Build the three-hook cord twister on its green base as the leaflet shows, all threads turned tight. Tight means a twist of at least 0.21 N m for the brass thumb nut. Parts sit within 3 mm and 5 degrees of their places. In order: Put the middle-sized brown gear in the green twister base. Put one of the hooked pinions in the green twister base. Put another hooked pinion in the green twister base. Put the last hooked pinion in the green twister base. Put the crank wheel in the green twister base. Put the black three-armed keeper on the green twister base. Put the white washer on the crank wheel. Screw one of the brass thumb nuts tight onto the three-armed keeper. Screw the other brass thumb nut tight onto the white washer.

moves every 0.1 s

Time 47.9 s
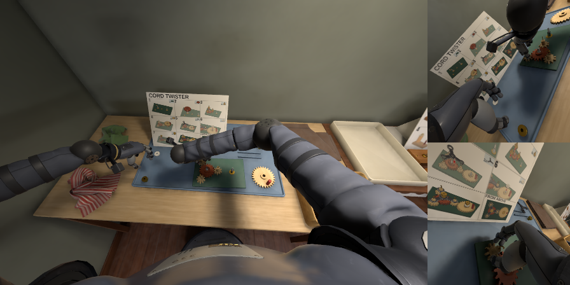C552 R485658346501600502568498573032t514523625i524570626m506570626r490542559l478540553e541579320 L424635330500600500445500417042t515482624i524425626m506425625r490460566l479461560e364562250

Rl501499505
Rr500500502
Rt501499500l501499504
Rr500500502l500500502
Rr500500502
Rr500500502
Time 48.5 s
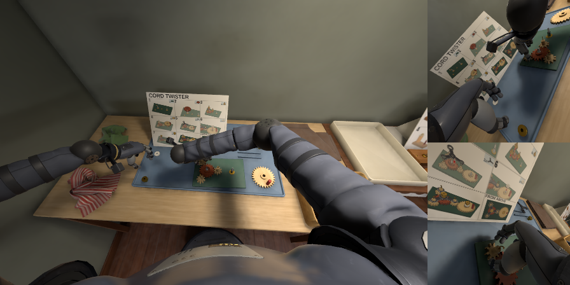C552 R485658346501600502568498573042t515519625i524575626m506575626r490541564l478539559e541579320 L424635330500600500445500417042t515482624i524425626m506425625r490460566l479461560e364562250

R500499500
R500497500r500500502
R500489500r500499501
R503479499500498500500r500499501
R511471497500492500500e520478510
